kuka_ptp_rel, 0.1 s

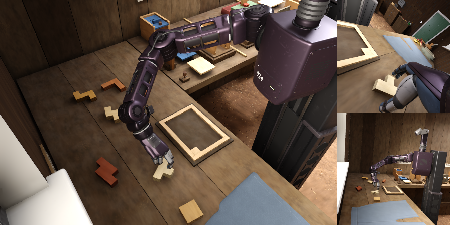R joints 77 24 -102 74 123 -62 -86, 466 -13 56, 0 0 -100, -53 85 0, 68, tips 13 -1 104, 20 80 106, 6 80 105, -8 34 55, -18 33 50. Torso joints 708. Base. Camera 608 469 795, -24 -66 -72, -94 35 -1

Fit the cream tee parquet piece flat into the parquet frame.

PTP_REL {A1 0.31, A2 -2.36, A3 -0.85, A4 -2.20, A5 0.64, A6 -1.90, A7 -3.12}
